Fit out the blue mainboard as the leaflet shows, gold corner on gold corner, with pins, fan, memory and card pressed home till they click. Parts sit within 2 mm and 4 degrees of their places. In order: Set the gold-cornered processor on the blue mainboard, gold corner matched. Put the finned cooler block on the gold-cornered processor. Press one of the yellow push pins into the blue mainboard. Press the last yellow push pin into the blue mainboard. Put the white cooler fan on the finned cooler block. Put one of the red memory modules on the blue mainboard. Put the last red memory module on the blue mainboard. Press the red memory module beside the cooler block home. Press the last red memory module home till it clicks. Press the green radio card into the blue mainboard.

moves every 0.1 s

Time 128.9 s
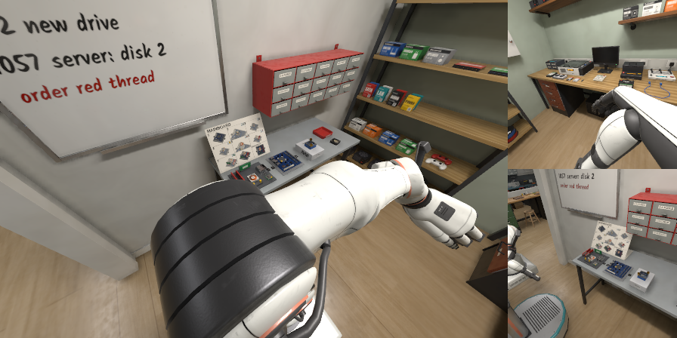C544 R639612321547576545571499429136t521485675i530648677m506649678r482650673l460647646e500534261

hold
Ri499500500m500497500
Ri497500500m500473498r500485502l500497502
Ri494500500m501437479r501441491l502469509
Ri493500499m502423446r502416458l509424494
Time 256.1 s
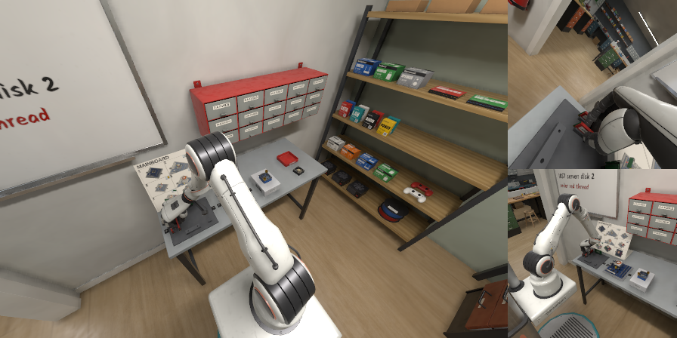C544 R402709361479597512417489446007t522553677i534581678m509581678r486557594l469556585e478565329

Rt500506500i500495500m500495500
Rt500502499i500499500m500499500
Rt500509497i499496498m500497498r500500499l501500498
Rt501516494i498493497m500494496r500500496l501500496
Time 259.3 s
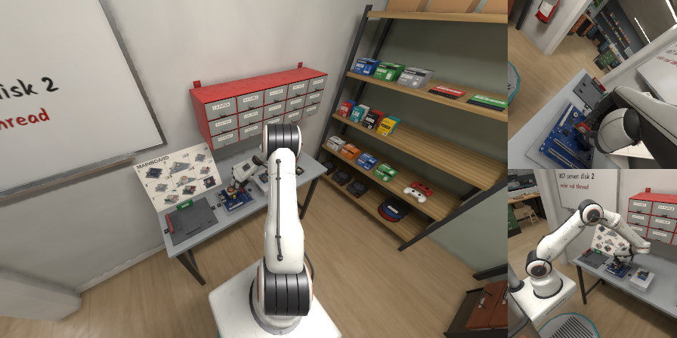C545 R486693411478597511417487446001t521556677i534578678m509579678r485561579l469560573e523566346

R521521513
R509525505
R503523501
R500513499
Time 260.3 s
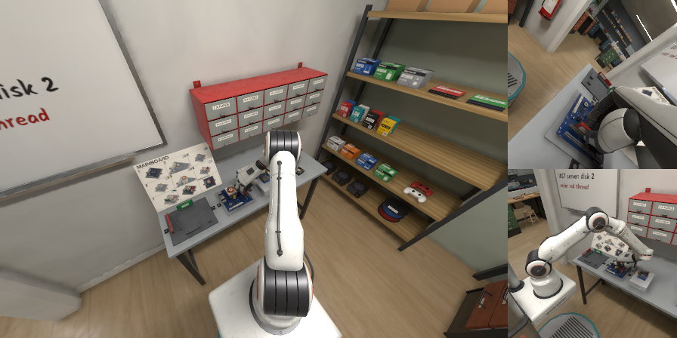C545 R490704413479597512417489446001t521556677i534578678m509579678r485561579l469560573e525575351

hold
hold
R499498499
R499499499
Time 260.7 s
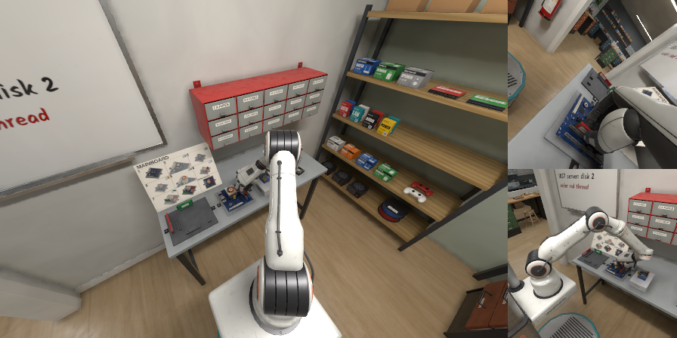C545 R490704413479597512417489446001t521556677i534578678m509579678r485561579l469560573e525575351

R499500498501500499500
R500500498502500499500
R499500498502500499500
R500500498501500499500
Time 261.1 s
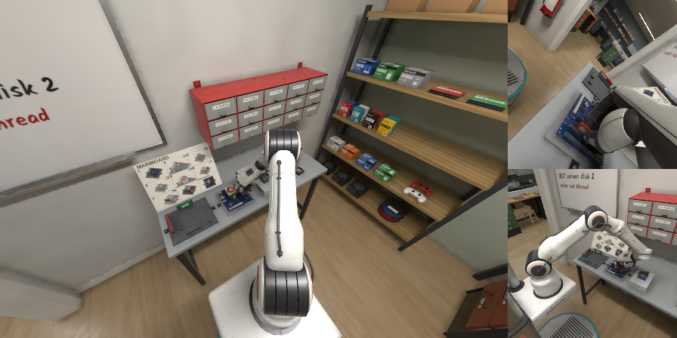C545 R489704413480597514416491446001t521556677i534578678m509579678r485561579l469560573e525573350

R499500498501500499500
R500501498502500499500
R500502498
R500503499
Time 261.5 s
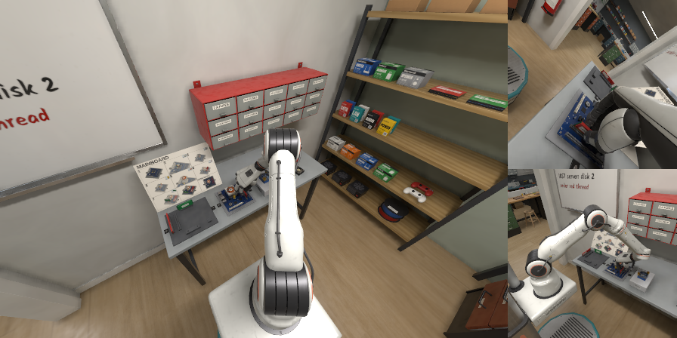C545 R489705413482597516416493446001t521556677i534578678m509579678r485561579l469560573e524573350

R500504499
R500504499
R500504499
hold
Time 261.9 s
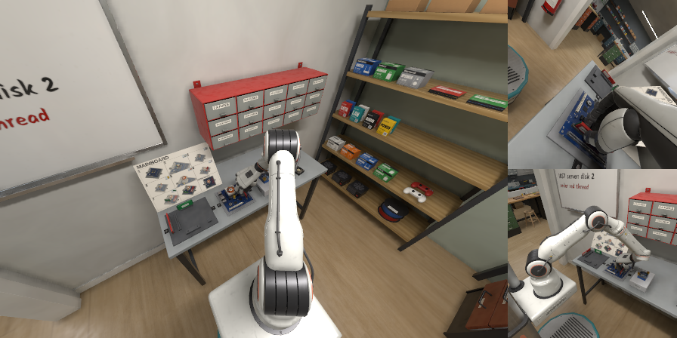C545 R489707412482597515416493446001t521556677i534578678m509579677r485561579l469560573e524574351

R500501499i498492497
hold
hold
R500499499
hold
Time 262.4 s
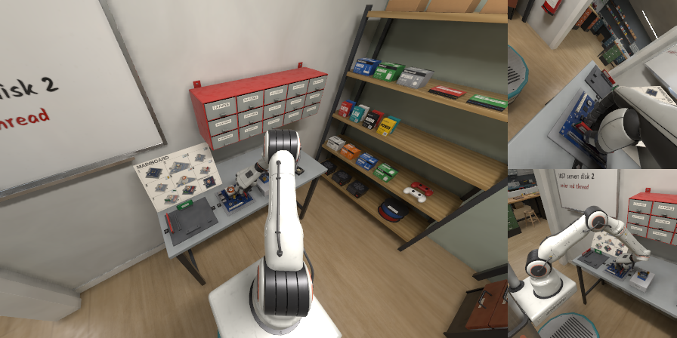C545 R489707413482597516416493446001t521556677i533578678m509579677r485561579l469560573e524574351

hold
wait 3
Rt501509497i499496499m500496498
Rt501500500i500499500m500499500
Rt500499500i500501500m500501500
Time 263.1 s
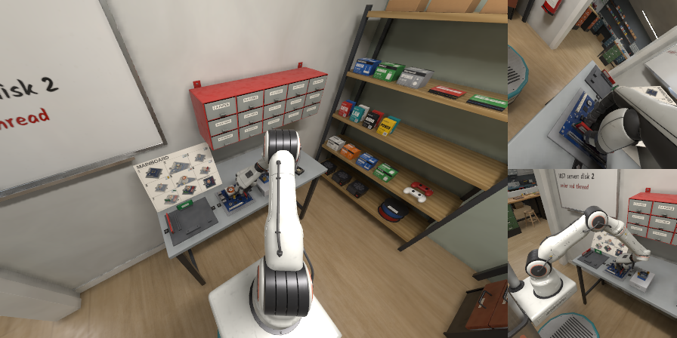C545 R489707413482597516416493446003t522555677i533579678m509579678r485561579l469560573e524574351

Rt500499500i500502500m500502500
Rt500499500i500503500m500503500
Rt500498500i500503500m500503500
Rt500493500i500505500m500505500r500498505l501497503
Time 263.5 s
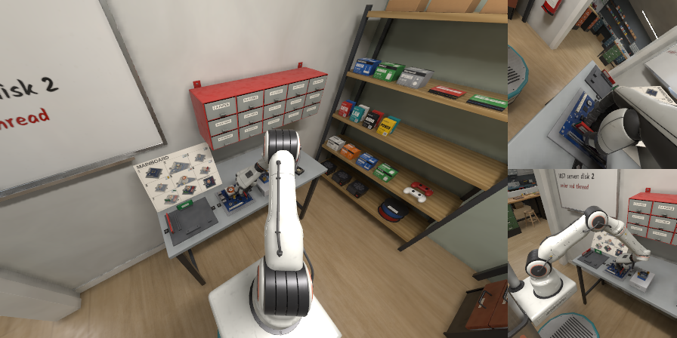C545 R489707412482597516416493446008t522553677i533582678m509582678r485561579l469560573e524574351

Rl500498504
Rt500496500m500502500r500497510l501497508
Rr500500506l501499505
Rr500500505
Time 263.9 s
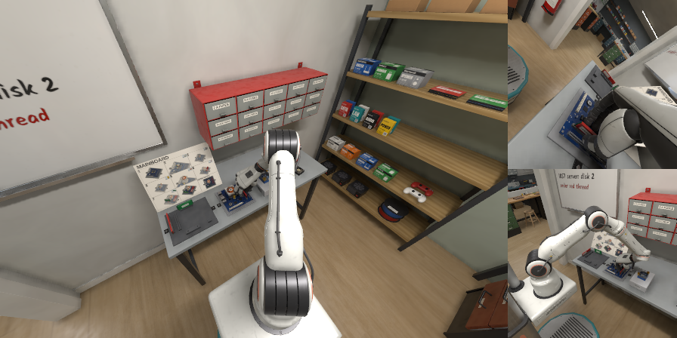C545 R489707412482597516416493446017t521547677i533586678m509586678r486558587l469556579e524574351

Rr500500503l501500502
Rr500500503l500500502
Rr500500503l500500502
Rr500499502l500500502
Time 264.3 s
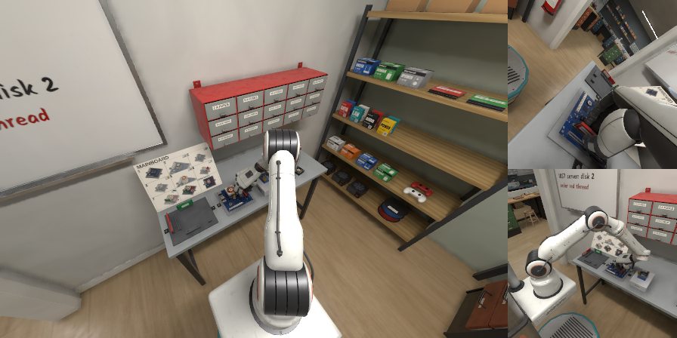C545 R489707412482597516416493446017t521547677i533586678m509586678r486558592l469556582e524574351

R500498499l501500502
R500496499r500499501
R500494499l501499501
R500492499
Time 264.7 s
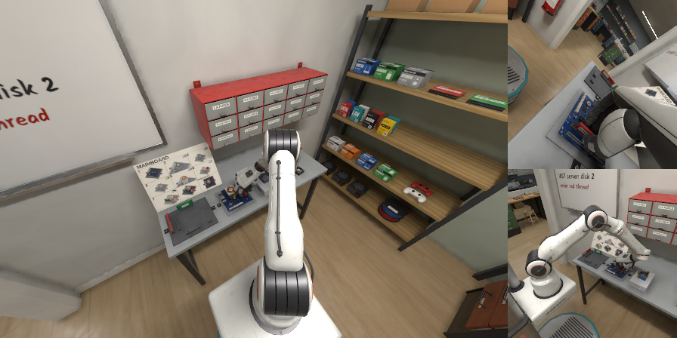C545 R489706412482597516416493446017t521547677i533586678m509586678r486557594l470556584e524573350

R500488499
R500484499
R497479498
R493475495
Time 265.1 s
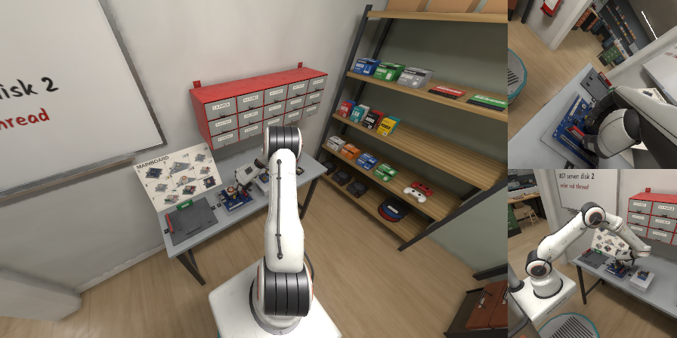C545 R489698412482597516416493446017t521547677i533586678m509586678r486557594l470555584e524569348

R482477490499500500500
R466486483497500499500
R455494479497500499500
R453498477497499499500
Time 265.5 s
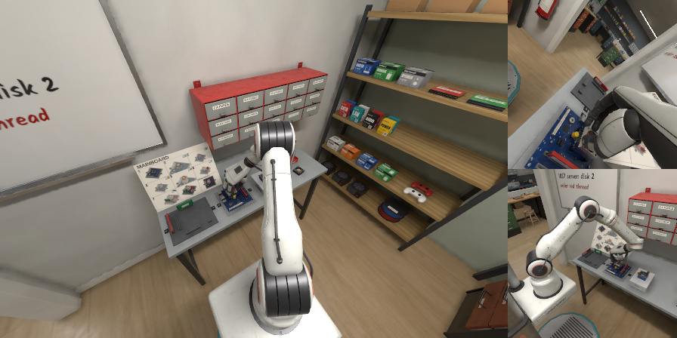C545 R476693406483598513416493446017t521547677i533586678m509586678r486557594l470555584e517563343

R453499476497499499500
R453500477497500499500
R453500477497500500500
R453500477497500500500
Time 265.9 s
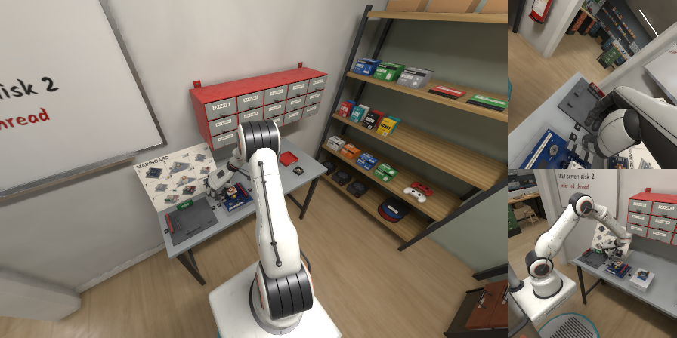C544 R453694395486599508416492446017t522547677i533586678m509586678r486557594l470555584e507561340

R454501476497500500500
R454501477497500500500
R454501477
R454501478498499500500
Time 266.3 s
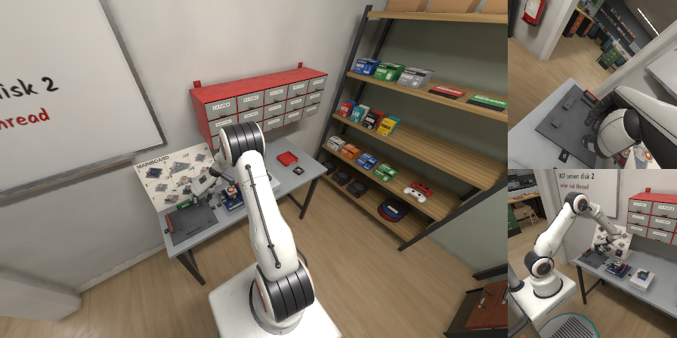C544 R433695385488599504416492446017t522547677i533586678m509586678r486557594l470555584e497561336

R454501477497499500500
R453502477497500500500
R454502477497500501500
R454501478497500501500
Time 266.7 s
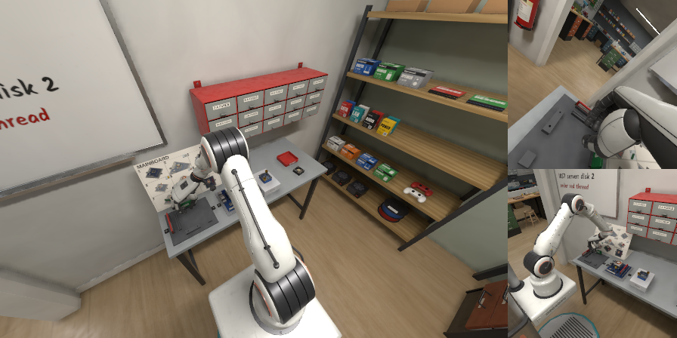C544 R413696375489599500416491446017t522547677i533586678m509586678r486557594l470555584e486564334

R454501478497500500500
R453502478497500500500
R460502480498500500500
R469501484498500501500
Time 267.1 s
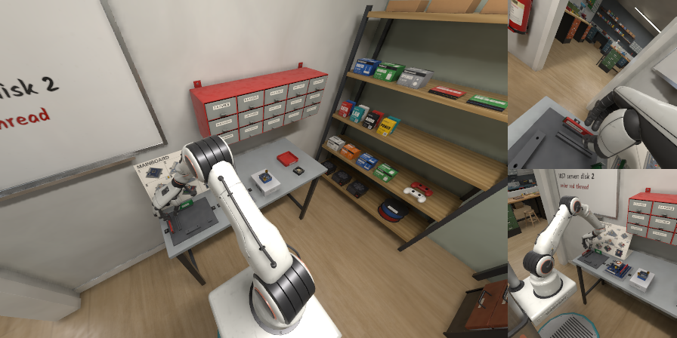C544 R394697365491600496416490446017t522547677i533586678m509586678r486557594l470555584e476568331

R480499490
hold
R500499500
hold
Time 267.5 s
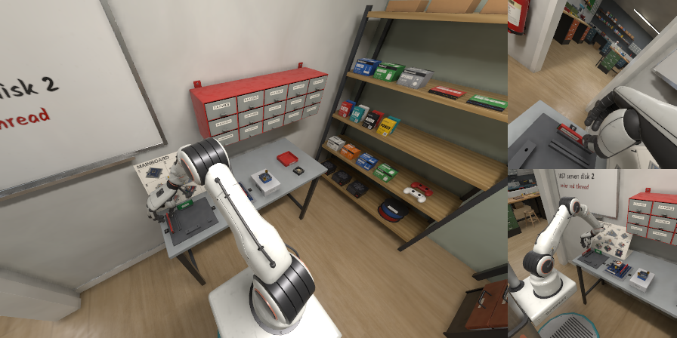C544 R390697364490599495416489446017t522547677i533586678m509586678r486557594l470555584e474570330

hold
hold
hold
R503499501
hold
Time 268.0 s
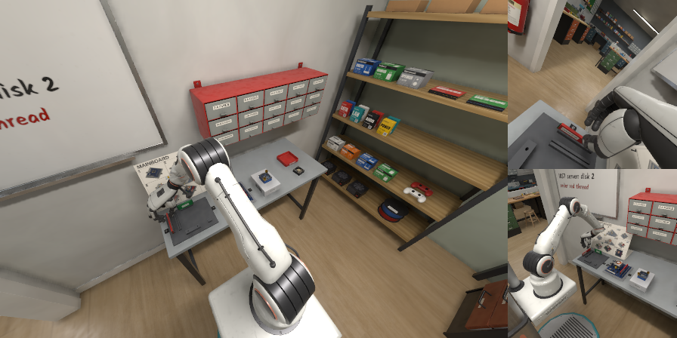C544 R391697364490599495416489446017t522547677i533586678m509586678r486557594l470555584e474570330

hold
hold
R500508499
R500517499500500499500
R500520499
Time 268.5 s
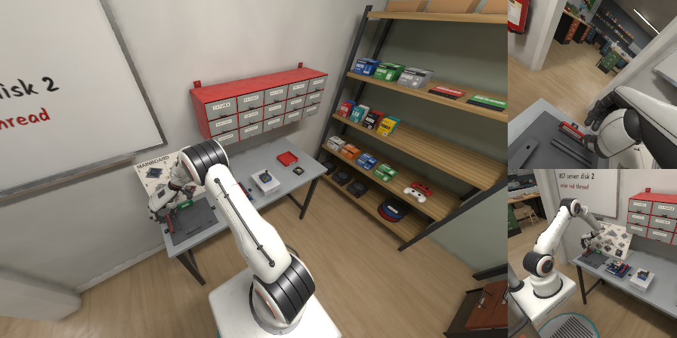C544 R391701364491599495416489446017t522547677i533586678m509586678r486557594l470555584e473572331

R500516500
R500513499
R500511499
R501506499
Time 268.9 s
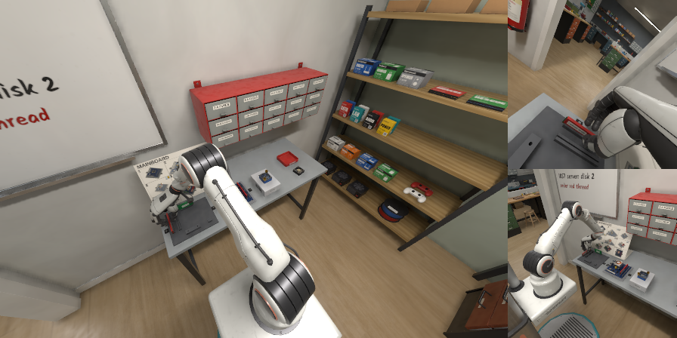C544 R390707364491599495416490446017t522547677i533586678m509586678r486557594l470555584e471576333

hold
hold
hold
R501499500t500504500i500497500m500498500
Rt500506500i500495500m500495500
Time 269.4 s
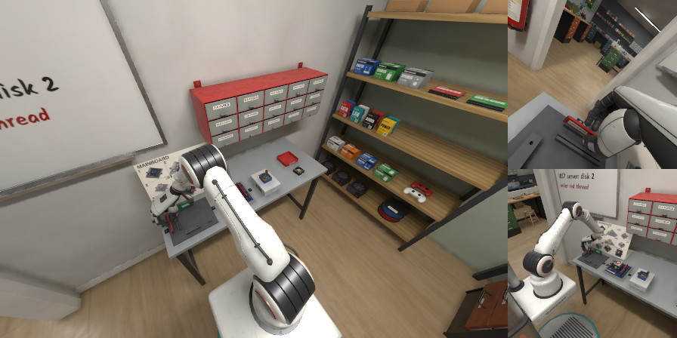C544 R390708364491599495416489446017t522547677i533586678m509585678r486557594l470555584e471577333

Rt500506500i500495500
Rt500506500i500495500m500495500
Rt500505500i500495500m500495500
Rt500501500i500494500m500495500
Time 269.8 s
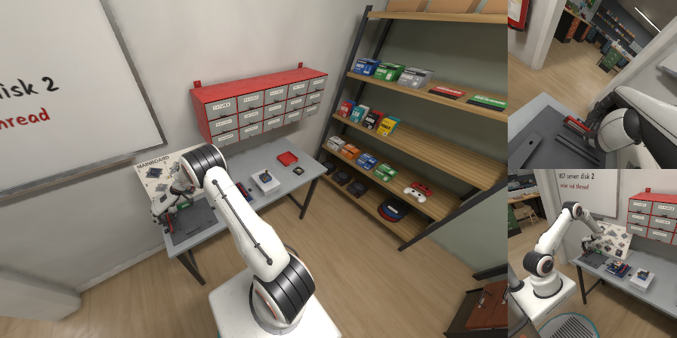C544 R390708364491599495416489446004t522554677i534580679m509580678r486557594l470555584e471577333

Rt500505498i500498499m499499499
R501499500t501513495i499496497m499496497r500501497l500501497
Rt502521492i498494496m499494496r500500496l501501496
Rt502520493i498492497m500492496r500500496
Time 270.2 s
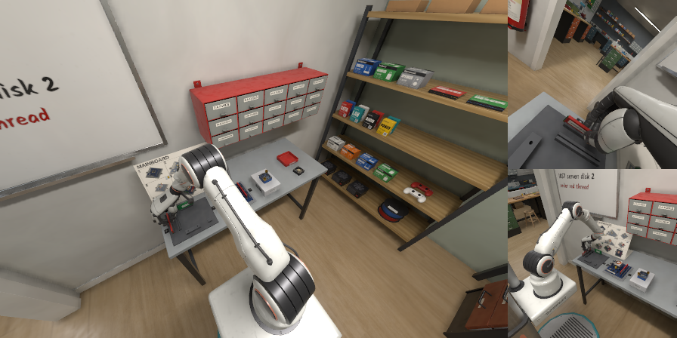C544 R390708364491599495416490446002t522555677i534579678m509579678r486557592l469556583e471577333

Rt502518494i498491497r500500496l501501496
Rr500500496
Rr500501496l501501497
Rm499492496r500501496l500501497
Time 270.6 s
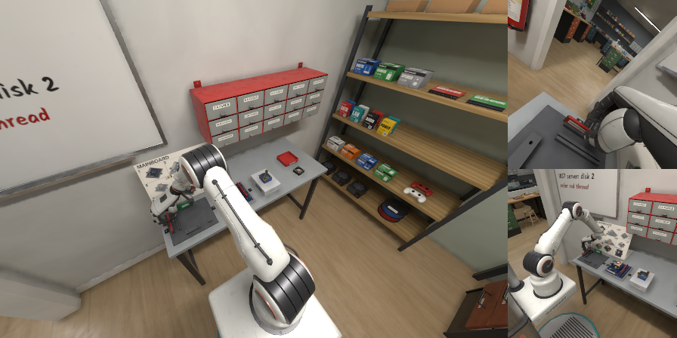C544 R390708364491599495416490446002t522556676i534579678m509579678r486557586l470557578e471577333

hold
Rr500501496l500501497
hold
R501499499r500501497l500501497
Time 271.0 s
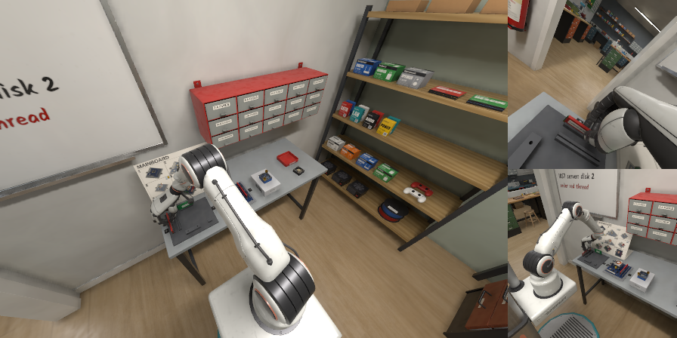C544 R390708364491599495416490446002t522556676i534579678m509579677r486559582l469558574e471577333

hold
Rr499502498
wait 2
R502483497
R505467496
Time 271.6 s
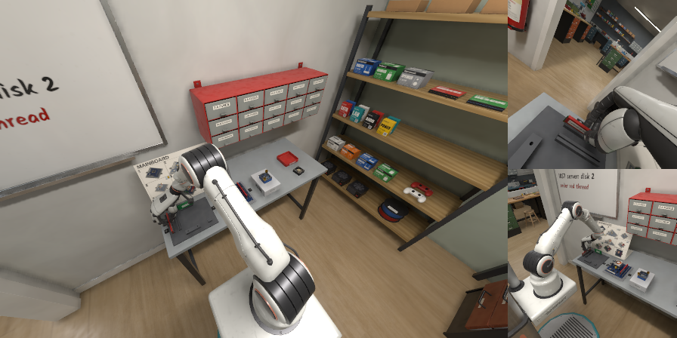C545 R391706363491599495416490446002t522556676i534579678m509579677r486560580l469559572e472575332

R514458500
R525461507499500500500
R536474517498500501500
R544489524
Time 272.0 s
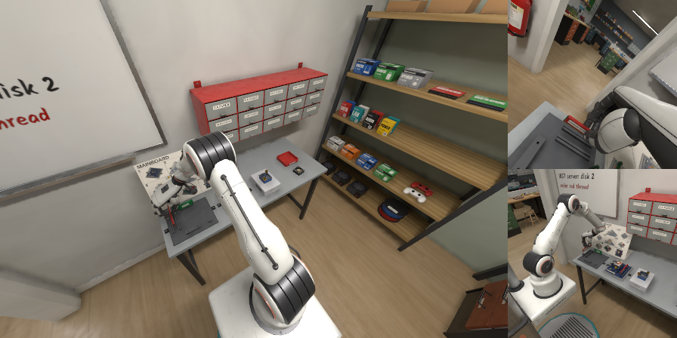C544 R400691367490599495416488447002t522556676i534579678m509579677r486560580l469559572e480564330

R548498528498500501500
R549500530
R549501530499500501500
R548500529
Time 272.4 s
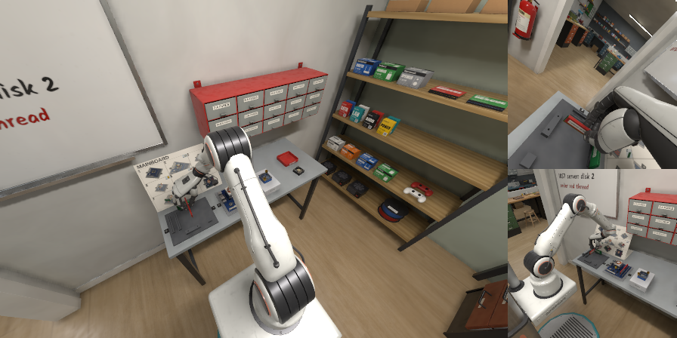C544 R419690379487599493416485447002t522556676i534579678m509579677r486560580l469559572e490564336

R549500529499499500500
R548500528499499500500
R547501528499500500500
R547500529499500500500
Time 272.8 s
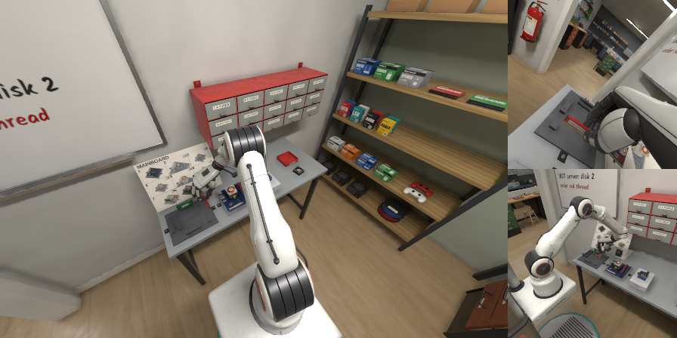C544 R440690391485599491417483447002t522556676i534579678m509579677r486560580l469559572e499567343

R548500529
R547500528500500501500
R547501528
R546500528499500500500
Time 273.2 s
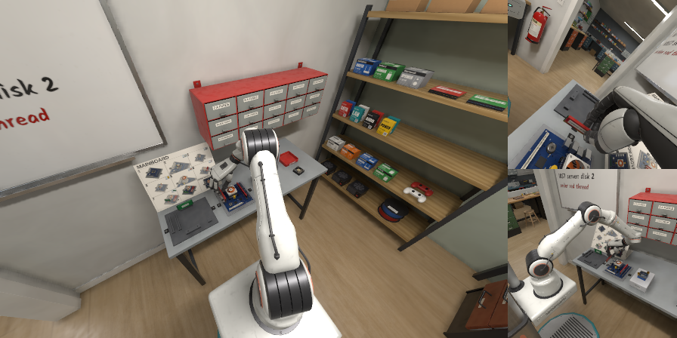C545 R460690404483598490417481447001t522556676i534579678m509579677r486560580l469559572e509573349

R547500528499499500500
R547500528
R546502528499500501500
R543504527
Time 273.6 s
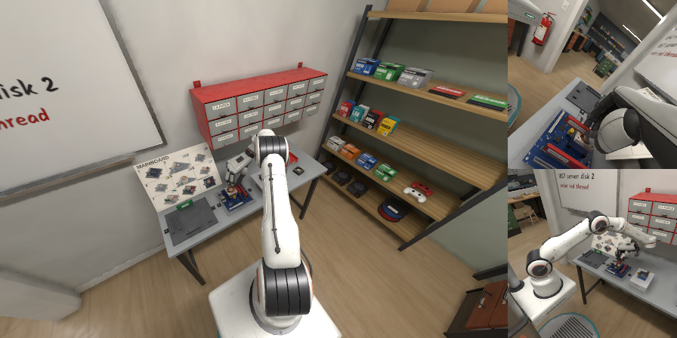C545 R480690416482598488418478447001t522556676i534579678m509579677r486560580l469559572e519584356

R536512522
R524520514
R511525506
R502524502
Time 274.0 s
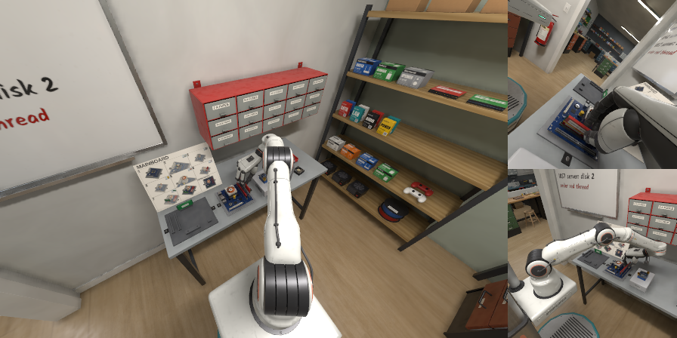C545 R491698423481597487418477447001t522556676i534579678m509579677r486560580l469559572e524597360

R499515500501500500500
R499504499
hold
hold
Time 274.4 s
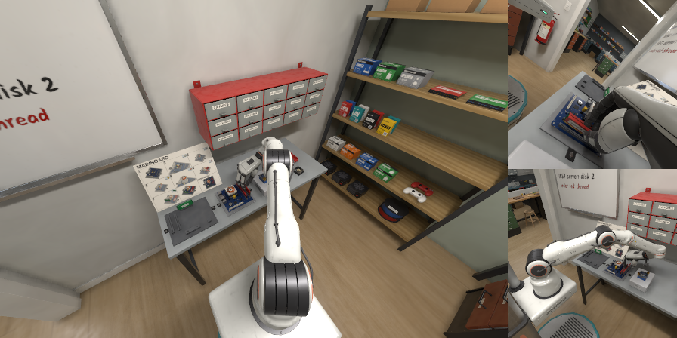C545 R491702423481597488418478447001t522556676i534579678m509579677r486560580l469559572e525600361

hold
hold
R499499499
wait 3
R500500499
R499502499
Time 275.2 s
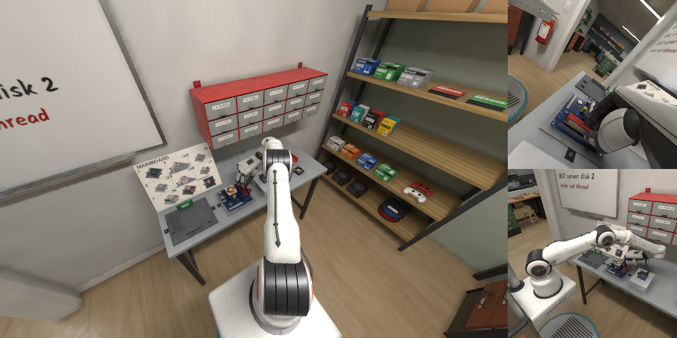C545 R491703423481597488418478447001t522556676i534579678m509579677r486560580l469559572e524600361

R499504499501500499500
R500504498
R500503498
R500503499
